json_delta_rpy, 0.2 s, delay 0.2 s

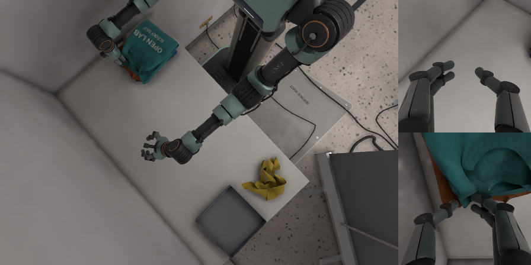R 462 -320 86, -5 -2 -100, 2 100 -2, 22, tips 0 -20 145, 12 19 147, -12 19 147. L 622 80 154, 37 -52 -77, -81 -58 0, 38, tips 0 28 146, 12 -27 146, -12 -27 147. Base. Camera 512 272 1322, -7 -7 -99, -74 67 0

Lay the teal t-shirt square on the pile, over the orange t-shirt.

{"right": {"position": {"x": -0.1, "y": -0.3, "z": -0.6}, "grip": 0.16, "thumb": {"thumb_x": 0.0, "thumb_y": 2.4, "thumb_z": 0.8}, "index": {"index_x": 0.0, "index_y": -2.9, "index_z": 0.0}, "middle": {"middle_x": 0.0, "middle_y": -2.9, "middle_z": 0.0}}}
